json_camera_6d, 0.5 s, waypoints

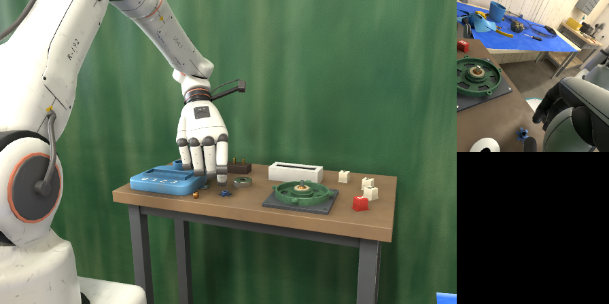R -16 73 916, 14 97 21, 10 20 -98, 15, tips 24 41 155, 24 93 157, 9 61 105, -14 57 93, -30 56 85. Camera 315, -3 -97 -24
{"arm": {"position": [-0.016, 0.073, 0.916], "rotation": [0.986, -0.154, 0.066, 0.096, 0.195, -0.976], "gripper": 0.015, "thumb": [0.024, 0.041, 0.155], "index": [0.024, 0.093, 0.157], "middle": [0.009, 0.061, 0.105], "ring": [-0.014, 0.057, 0.093], "little": [-0.030, 0.056, 0.085]}}

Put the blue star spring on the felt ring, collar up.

{"arm": {"position": [-0.006, 0.102, 0.920], "rotation": [0.994, -0.056, 0.091, 0.100, 0.194, -0.976], "gripper": 0.015, "thumb": [0.024, 0.041, 0.155], "index": [0.024, 0.092, 0.156], "middle": [0.009, 0.061, 0.105], "ring": [-0.014, 0.057, 0.094], "little": [-0.029, 0.055, 0.084]}}
